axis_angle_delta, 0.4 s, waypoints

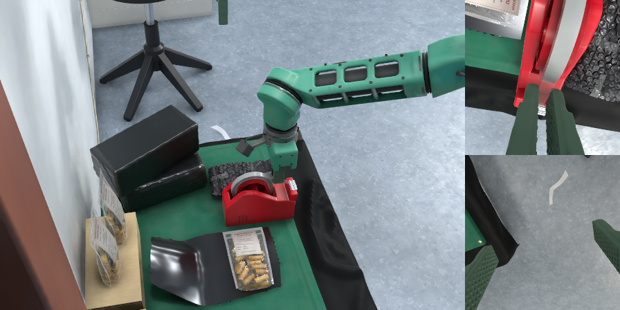R 253 -279 266, 0 0 -100, 0 -100 0, 104. L 165 185 111, 0 0 -100, 8 -100 0, 10. Base. Camera 320 990 1005, -5 -70 -71, -100 8 -1

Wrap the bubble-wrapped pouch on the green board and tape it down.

right position: 0.0 -0.1 0.0
left position: -2.1 -0.3 -1.1; rotation: -0.95 -0.15 0.26 0.3; gripper: 0.0
base: 0.0 0.0 0.0
